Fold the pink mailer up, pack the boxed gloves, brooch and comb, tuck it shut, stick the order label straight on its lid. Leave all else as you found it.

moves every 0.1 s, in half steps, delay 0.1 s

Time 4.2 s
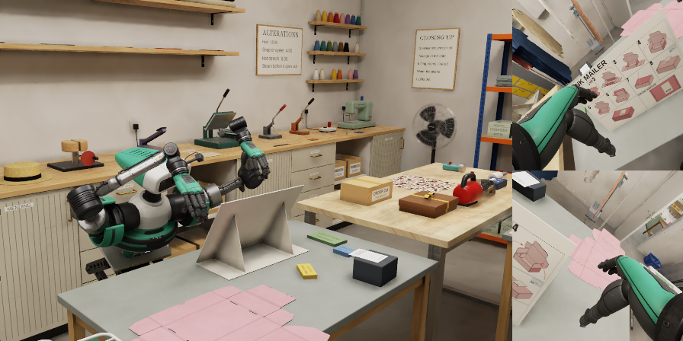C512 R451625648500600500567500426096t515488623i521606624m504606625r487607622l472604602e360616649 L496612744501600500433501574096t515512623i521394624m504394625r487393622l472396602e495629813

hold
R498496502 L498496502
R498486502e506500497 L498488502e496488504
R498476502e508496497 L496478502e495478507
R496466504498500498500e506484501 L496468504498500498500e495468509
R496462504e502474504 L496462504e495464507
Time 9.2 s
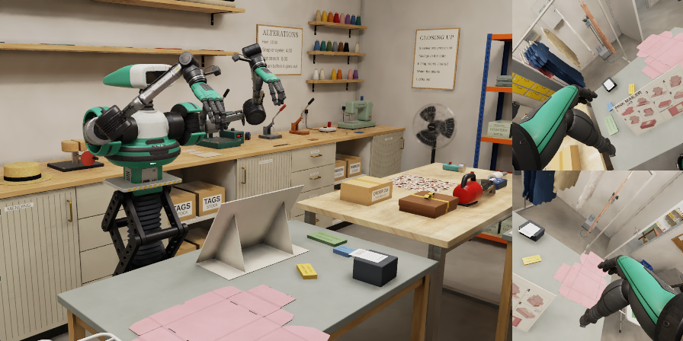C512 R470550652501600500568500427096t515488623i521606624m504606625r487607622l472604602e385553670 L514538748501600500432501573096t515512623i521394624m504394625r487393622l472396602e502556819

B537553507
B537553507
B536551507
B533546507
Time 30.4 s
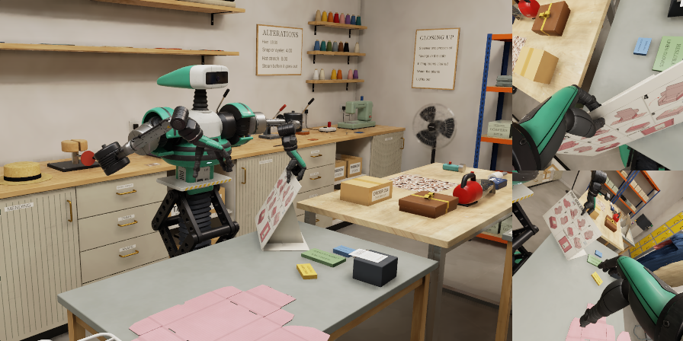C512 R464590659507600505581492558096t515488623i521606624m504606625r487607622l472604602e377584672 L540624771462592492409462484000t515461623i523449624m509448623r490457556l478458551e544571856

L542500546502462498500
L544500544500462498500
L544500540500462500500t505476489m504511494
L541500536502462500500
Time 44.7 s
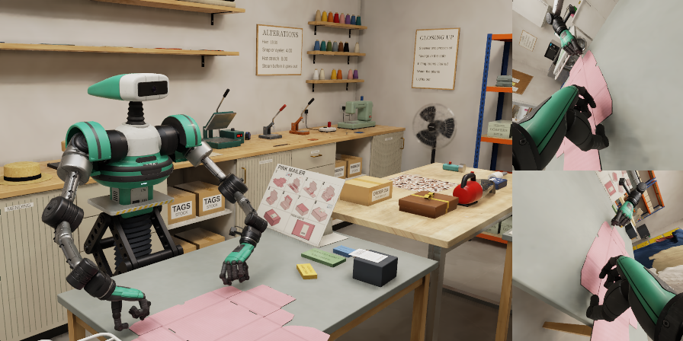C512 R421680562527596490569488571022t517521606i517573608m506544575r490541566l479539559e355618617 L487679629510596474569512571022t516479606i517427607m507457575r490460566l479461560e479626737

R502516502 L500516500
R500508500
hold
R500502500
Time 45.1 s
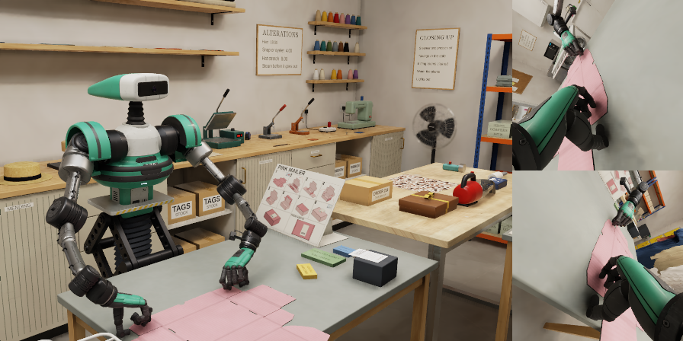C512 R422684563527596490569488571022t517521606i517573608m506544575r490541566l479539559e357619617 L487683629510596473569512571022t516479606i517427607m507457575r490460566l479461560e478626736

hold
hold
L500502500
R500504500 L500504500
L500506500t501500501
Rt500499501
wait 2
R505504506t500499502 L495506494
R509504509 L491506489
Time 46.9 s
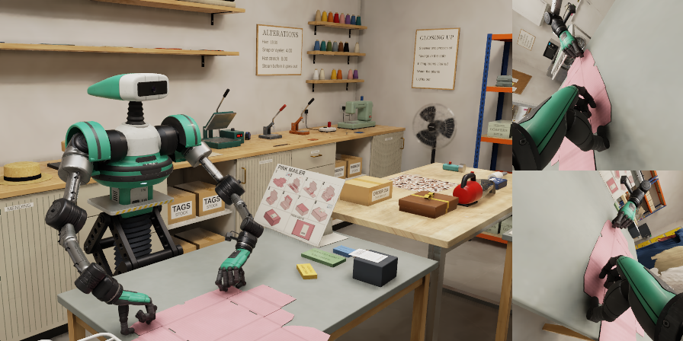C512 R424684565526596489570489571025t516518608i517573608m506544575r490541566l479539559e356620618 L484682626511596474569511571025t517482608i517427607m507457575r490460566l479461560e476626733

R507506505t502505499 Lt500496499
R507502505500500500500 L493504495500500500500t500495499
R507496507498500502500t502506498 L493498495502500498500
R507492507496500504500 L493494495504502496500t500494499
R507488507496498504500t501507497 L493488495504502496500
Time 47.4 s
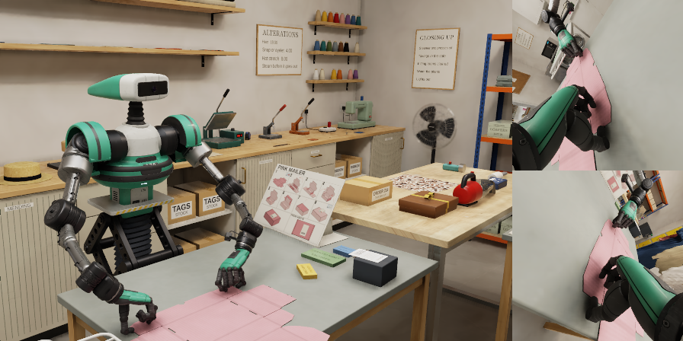C512 R425683565525596488570491571025t518518608i517573608m506544575r490541566l479539559e355621619 L484682626513596476569509572025t517482608i517427607m507457575r490460566l479461560e476626733

R507484507496498504500t500508497 L491484495506500495500t500492497
R507484507494500505500t500508497 L491482493506500495500
R509480509494500505500t500508497 L489478491504500496500t500491497
R511478511t500508497 L487474487502500498500t500491497
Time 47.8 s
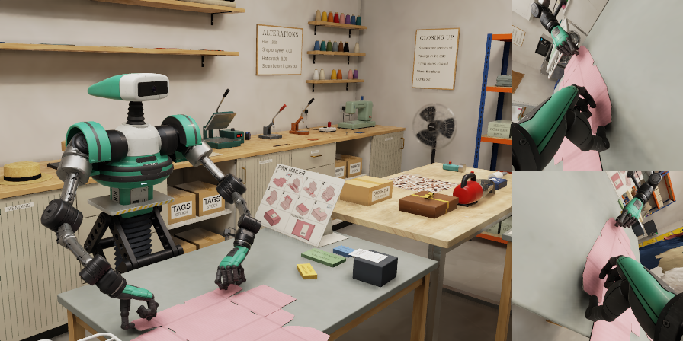C512 R425680565521596484570496571024t518519607i517573608m506544575r490541566l479539559e353621619 L484680625516596480570503572025t517482607i517427607m507457575r490460566l479461560e478624732

R513472515502498500500t500508497 L483470486500502502500
R518472518506500495500t499508497 L480468482495502507500t500490496
R520472520509500493500 L478468480491500509500
R518476518511498491500t500508498 L480474482491500511500t501490497
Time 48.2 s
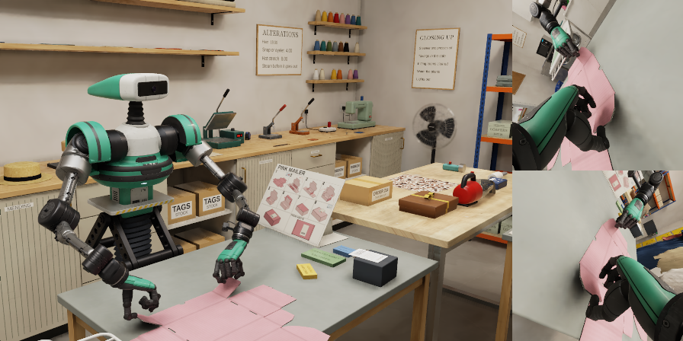C512 R426674567522596485570495571022t517521605i517573608m506544575r490541566l479539559e350621618 L483673624515596478570505572024t516481606i517427607m507457575r490460566l479461560e478623731

R500484498511498491500 L498484498491500511500
R480498476509500491500t501505500 L518498520493500509500
R469530465507502493500t500500501 L531530531493500507500t501498500
R471558470507500493500t500495502 L529558532493500507500t499505502
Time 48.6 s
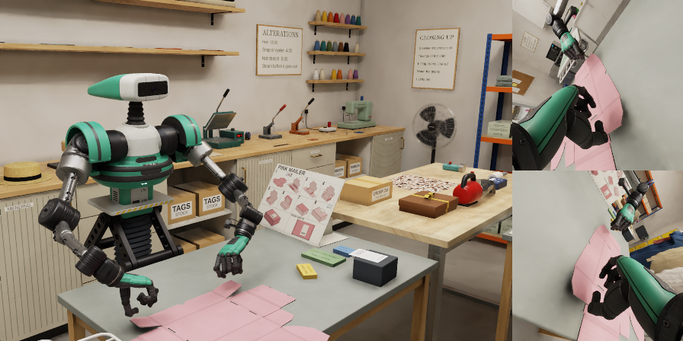C512 R425672565528596492569486571015t517528604i517573608m506544575r490541566l479539559e351620618 L484670625510596472569513571015t517472604i517427607m507457575r490460566l479461560e479624734

R487560489t500494502 L514562517t499506502
R502540504 L498544498498500502500
R518520518 L480520480t500503501
R527504530 L471502470
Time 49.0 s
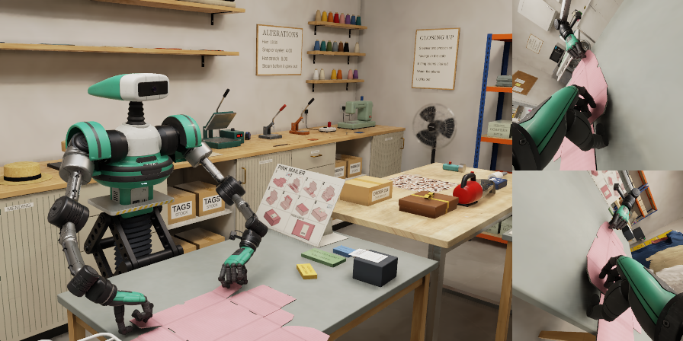C512 R423682564530595495569482571021t517522606i517573608m506544575r490541566l479539559e358618617 L485681627506595470569518570021t516478606i517427607m507457575r490460566l479461560e476627736

R531484533502500498500 L469482469498500500500
R527470530 L471470472496500502500
R525462528504500496500 L474462474496500502500
R524462526 L476460476498500502500e507488487
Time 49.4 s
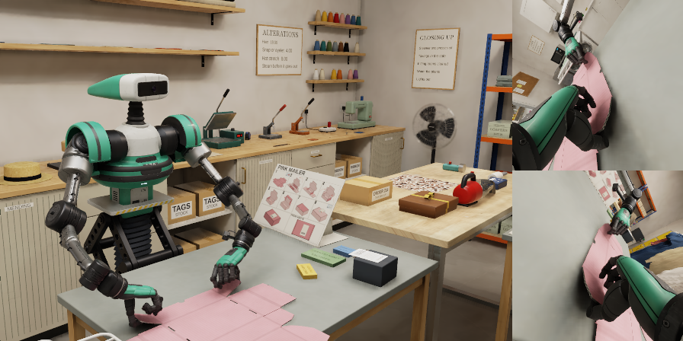C512 R429679570531595495568481570022t517521606i517573608m506544575r490541566l479539559e355622620 L479678621505595468569520570022t517479607i517427607m507457575r490460566l479461560e475627731

R520472518498500502500 L482472480504500498500t500499500
R513486513493500509500 L487486485507500493500
R511494511489500511500 L489494489511500489500
R511496511489500509500 L491494491511500489500
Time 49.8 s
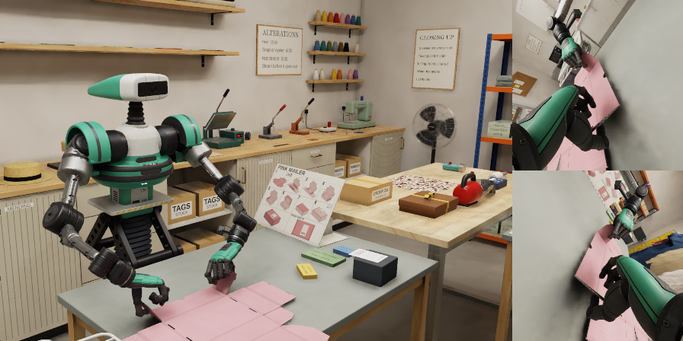C512 R433674574528596493569485571022t517521606i517573608m506544575r490541566l479539559e353623620 L476673617508596472569515571023t517480607i517427607m507457575r490460566l479461560e476625728

R507496505493500507500e492496497 L493494495507500493500
L498498498
R500498500 Lt500498499
hold
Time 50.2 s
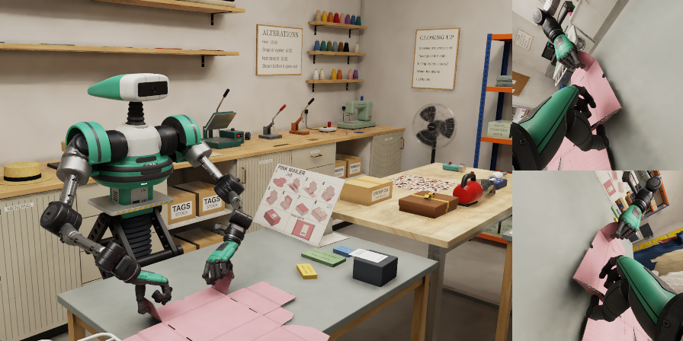C512 R434673574524596488570491571022t517521606i517573608m506544575r490541566l479539559e351623620 L475672616512596476570509571022t517480607i517427607m507457575r490460566l479461560e476623726

Ri500497500 Lt500499499i500502500
Ri501495500 L500500500i501505500
R500502500 L500502500
Ri501495500 Li501504500
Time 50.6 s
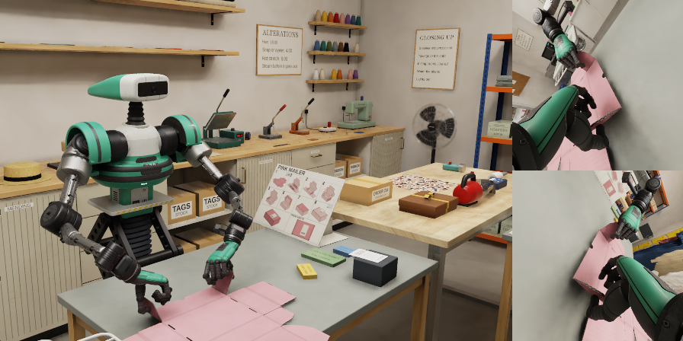C512 R434673574524596488569491571020t517521606i517569608m506544575r490541566l479539559e351623620 L475672616512596476570509571020t517479606i517431607m507457575r490460566l479461560e476623725

R500502502i500495500 L500502500t500500501i500504500
R500502502i500495500 Li500504501
Ri501495500 Li500504500
R500502500i501495500 L498502500i501505500
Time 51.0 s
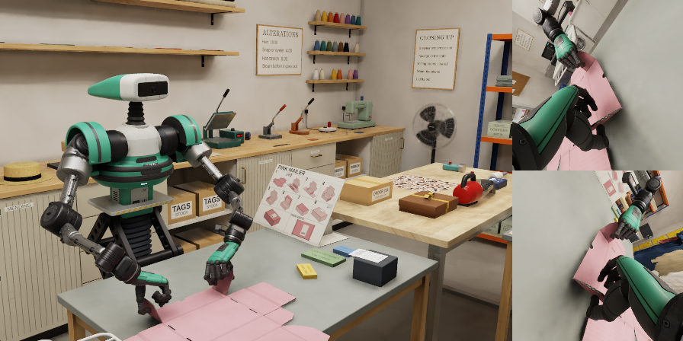C512 R434674574524596488569491571017t517521606i518563608m506544575r490541566l479539559e351623620 L475673616512596476570509571018t517479607i518436608m507457575r490460566l479461560e476623725

Ri501495500 Lt500500499i501505500
Ri500495500 L500502500i501505500
R500500500i500495500 L500502500i500505500
R500502500i500495500 Li500505500
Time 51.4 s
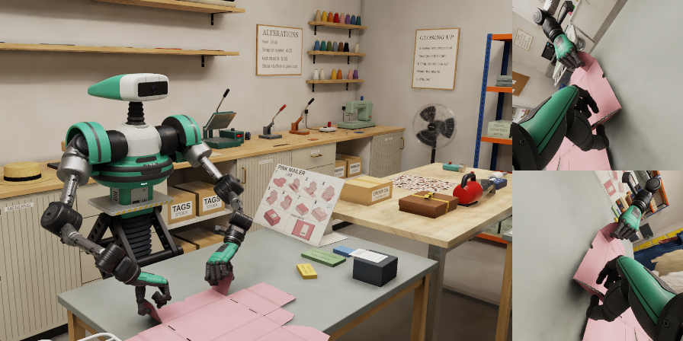C512 R434674574524596488569491571014t517521607i519557608m506544575r490541566l479539559e352623620 L475674616512596476570509571015t517479606i519442608m507457575r490460566l479461560e475623725

Ri501495500 Li500505500
Rt500502499i500499499m500500499 L500500500i501505500
R500500502t500505499i500498498m500500497r500500498l500500498 Lt500498500i500501499m500500499r500500499
Rt500508498i501497496r500500497 Lt500495499i501502497m500500497r500500497l500500498
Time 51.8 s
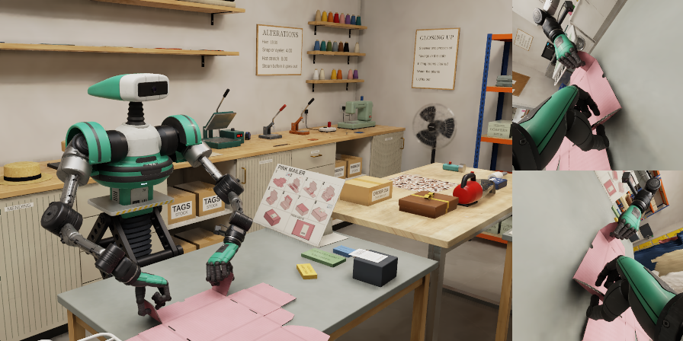C512 R434675574524596488569491571011t517522606i519553607m506544574r490541566l479539559e352623620 L475674616512596476570509571012t517479606i519448608m507457575r490460566l479461560e475623725

Ri501496497m500500497r500500497l501500497 Lt500492498i501504496l501500497
Rt501507498i501495498m500500497r500500497 Lt500493498m500500497r500500497
R500500504t501505499i501495500m500500497r500500497l501501498 L498500504t501493499i501505499m500500497r500500497l501499497
R496498526t501505499i501495500m500500497r500500497l501501498 L494500527t501494499i501504500m500500497r500500497
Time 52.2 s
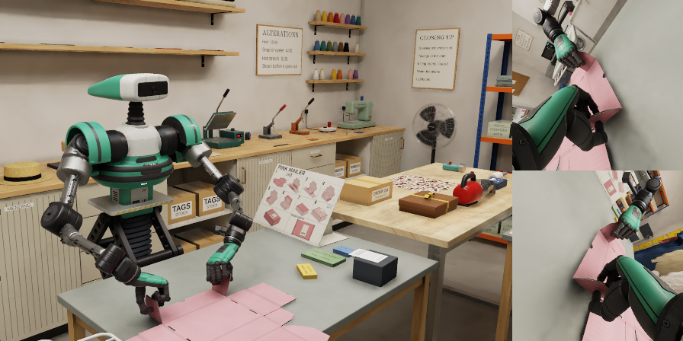C512 R434675574524596488569491571000t517530605i520547604m507544570r490541562l479539556e352624620 L475674616512596476570509571003t517472605i520451604m507456571r490460563l479461557e475623725

R491498553t500506499i500494498m500500497l500500498 L491500551t501495499i501505499m500500497r500500497l500500498
R488498569t500507497i500494496m500500497r500500497l500500498 L488498567t500493498i500506498m500500497l500500498
R488498571m500500497l500500498 L486496572m500500497r500500497l500500498
R490498571m500500497r500500497l500501498 L484498570500500500500m500500497l500499498
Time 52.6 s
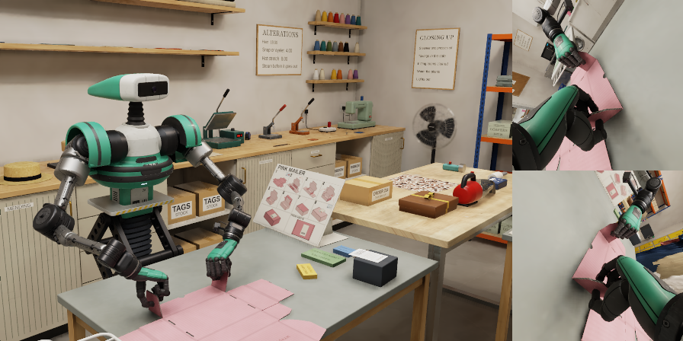C512 R432675585524596488569492571000t518533607i520547606m507544566r490541560l479540554e344627623 L474674627513596476570509571000t518468607i520454606m507456567r490459561l479460554e478626735

R490500571m500501498r500501497 L484498568t500494495i501506495m500500497r500499497l500499498
R492498571 L484498566m500499498
R493498573502502498500 L486498568m500499498l500499499
R490498571m500500499r499500498l500501499 L486498568r500499498l500499499
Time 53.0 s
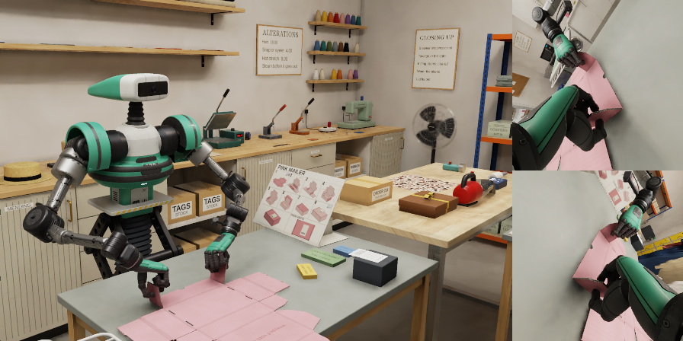C512 R429675599524596487569492572000t519533607i520547606m507545563r490543559l479541552e334629628 L471674641513596476570508571000t518468608i520454606m507456564r490458559l478459552e481627750

R490498571 L484498568
R490498571502500498500 L484498568
R490500571 L486498568
R490500571 L486498568
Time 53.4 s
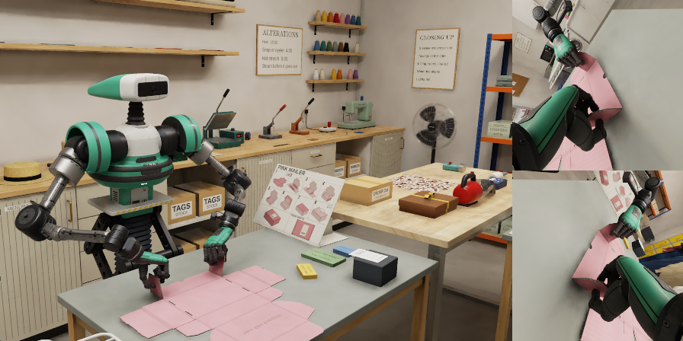C512 R427674614524596487569492571000t519533607i520547606m507545563r489544557l478542551e326630632 L469674656513596476570508571000t518468608i520454606m507455563r490456558l478458551e482626765

R490498571 L486496568
R490498571 L486496568
R490498571 L486498570
R490498571 L486498568
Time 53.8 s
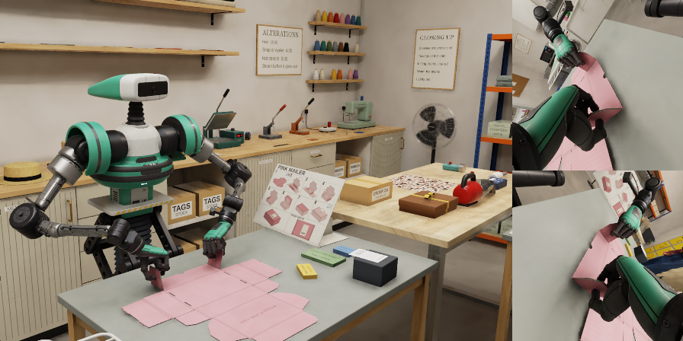C512 R425674628525596487569492571000t519533607i520547606m507545563r489544557l478542551e319630636 L467673670514596476570508571000t518468608i520454606m507455563r490456558l478458551e482621779

R490498567 L486498566
R494500545 L490498543t499494495i501506496r500500498
R500500520
hold
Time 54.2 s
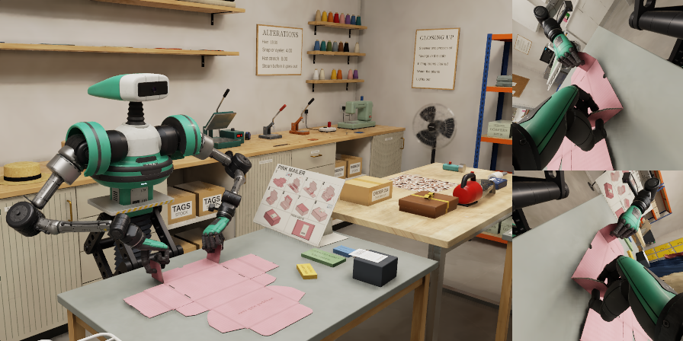C512 R423674639524596488569492571000t519533607i520547606m507545563r489543557l478542551e315629640 L465673682514596476570508571000t518468608i520454606m507455563r490456557l478458551e482614790

hold
R504498500504502496500t498505497i501495497r500500499 L498496496496500504500t499495497i501505496
R504494504505502493500t499502499i500498499 L496492496495498507500t500498499i501502499
R505492506507500493500t500499500i500501500m500500499r500500501 L493492495493498507500t500501500i500499500
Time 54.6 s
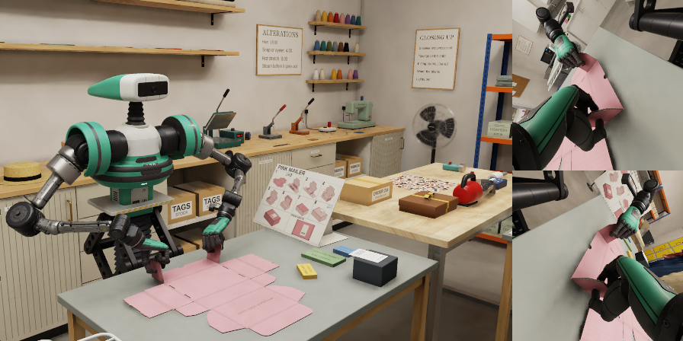C512 R423674639526596489570490571000t519532608i520546606m507545564r489544557l478542551e314629640 L465673681512596475570510571000t518468608i520454606m507455564r490456556l478458551e482613791

R507492505507500493500t500499499i500502500m500500499r500500501 L493492495493500507500t500501499m500500499
R506494503507500493500t500499499i499503501 L495492494493500507500t500501499i499497501
R506494501507502493500t500499499 L495492494493498507500t500501499i499497502
R506494501505502493500t499497498i499506501m500499501l500500501 L493492495493498507500t500503498i499494501m500501500r500500501l500500501
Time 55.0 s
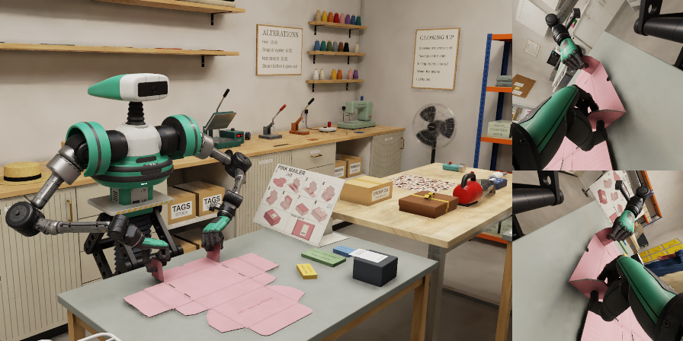C512 R424672641530595494569483571003t519529609i520548606m507546564r489544558l478542551e314629641 L464671680508595471569516570003t518472609i520452607m507454564r490456556l478458551e482613792

R504494504505500493500t498492497i498516501m500499502r500500502l501498503 L493492495493500507500t499508497i498484501m500502504r500502504l500502504
R504494504507500493500t497487498i497519500m500498506r501497504l501498505 L495492494493500507500t498513498i498481500m500503509r500503506l500501503
R506494503507500493500t497486499i498517500m500497507r500499504l500499504 L495494492493500507500t497514499i498483500m500502509r500501503l501502505
R515494515507500491500t496489499m500499507l500500502 L487494485493500507500t496511499m500500505r500502504l500500503
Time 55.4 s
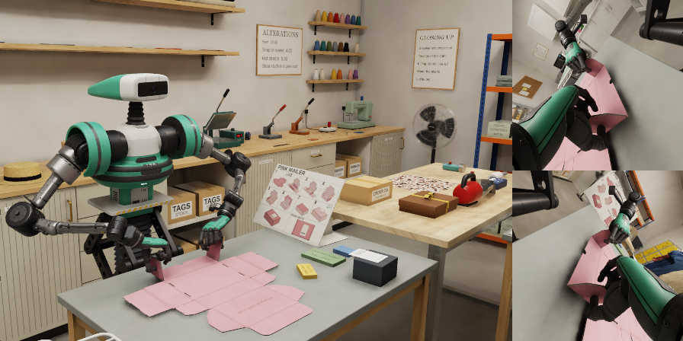C512 R425671642534594498568477570023t517517607i517566607m507544568r490542561l479540555e313630642 L462670679504594466568523570022t517483607i518434608m507457570r490459561l478460554e481613792

R526494526509500491500r500498504l500500502 L474494474491500509500r500502503l500500503
R533500533509500491500r500498504 L467500467489500511500m500499501r500502503l500500502
R533510533511500489500l500500502 L467510467489500511500t500501498r500500502e490530479
R527522528511500489500t501500497m500500501r500500501 L473522472491500509500t501499498l501500501
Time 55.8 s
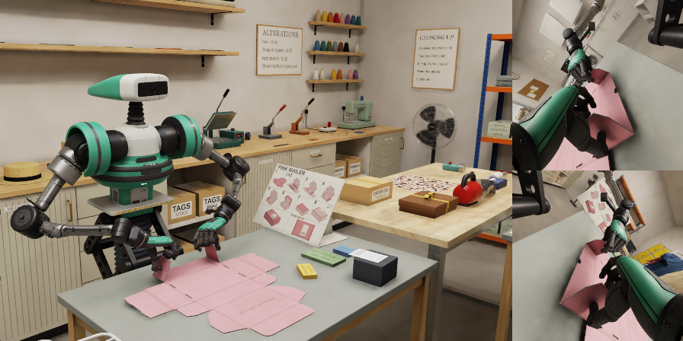C512 R431670647540592504566468568033t513510608i517572607m507543573r490540565l478540558e316633644 L457669673497591460566532568033t513490608i517428608m507456574r490461564l478460558e480617790

R520532520509502491500t502501497l501500501 L480532480491500509500r500499501l501500501
R511534513509502491500 L487534489491500509500t501498498
R505530508507500493500t502500498l501500501 L493530495493500507500t502499498l500501501
R500524502504500496500 L498524498t502499498
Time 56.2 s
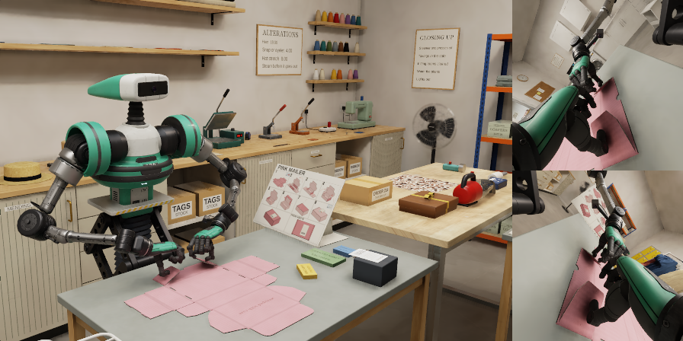C512 R435676651546588510564459565029t515514607i517572607m507543574r490540566l479540559e319637649 L453675669491588454564540565029t514486607i517428608m507456574r490460566l479460559e477623787

R500516500t502499498 L498518500
R500510500
R500500500 L500500500
R498480500498500502500t501498499 L502478502502498498500t501502499
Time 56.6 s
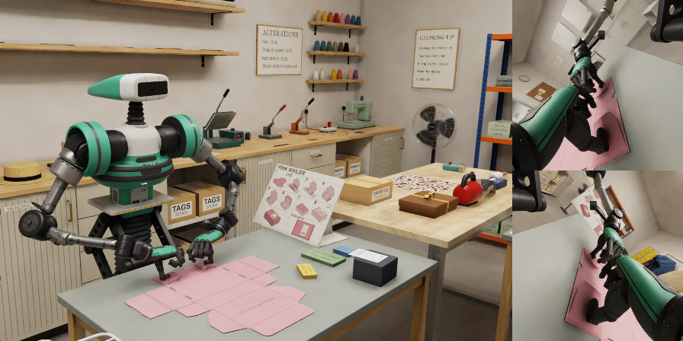C512 R435679652547587511564458564028t516515607i517572607m507543574r490540566l479540559e319638651 L452678669491588453564541565027t515484607i517428608m507456574r490460566l479461560e475625787

R495456494495500507500 L506456503506498495500
R489440485489500511500 L513440513509500491500
R478436476485500513500t500499499 L522436522513502487500
R469432467483500516500t499500500 L533430531516500482500t500501500
